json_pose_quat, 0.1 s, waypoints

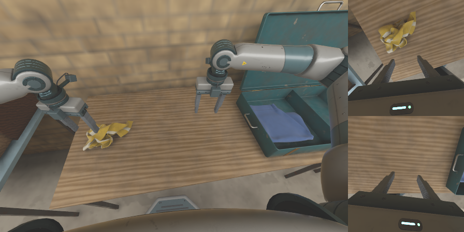R 513 -188 247, 0 0 -100, -9 -100 0, 80. L 460 340 239, 0 0 -100, -17 -99 0, 80. Base. Head -5 52. Camera 130 -3 711, 61 -6 -79, -9 -100 0
{"right": {"position": [0.513, -0.188, 0.247], "rotation": [0.000, -0.999, 0.043, -0.002], "gripper": 0.080}, "left": {"position": [0.460, 0.340, 0.239], "rotation": [0.001, -0.996, 0.086, 0.000], "gripper": 0.080}, "base": [0.000, 0.000, 0.000], "head": [-0.089, 0.908]}

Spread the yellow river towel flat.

{"right": {"position": [0.513, -0.188, 0.246], "rotation": [0.001, -0.999, 0.044, -0.002]}, "left": {"position": [0.460, 0.339, 0.239], "rotation": [0.002, -0.996, 0.086, 0.000]}, "base": [-0.023, 0.058, 0.060], "head": [-0.100, 0.905]}
